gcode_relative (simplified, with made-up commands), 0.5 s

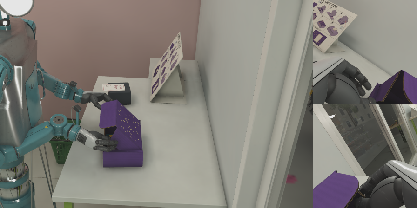R 435 -113 113, 92 22 -31, 24 -97 0, 0, tips 17 38 124, 22 52 125, 4 52 125. L 414 140 118, 61 -70 -37, -75 -66 0, 16, tips 14 -32 124, 21 -64 125, 2 -63 125. Base. Camera 442 -1317 933, 11 87 -47, 99 -10 5

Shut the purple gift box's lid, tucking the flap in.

T1 G91 G1 X0.0 Y0.0 Z0.0 A0.0 B0.0 C0.0 S0.2
T2 G91 G1 X40.8 Y33.1 Z33.6 A19.7 B16.1 C-15.8 S80.6
T2 M100 (thumb) 0.1 28.2 -0.3
T2 M100 (index) 0.0 -27.5 -0.2
T2 M100 (middle) 1.0 -27.8 0.0
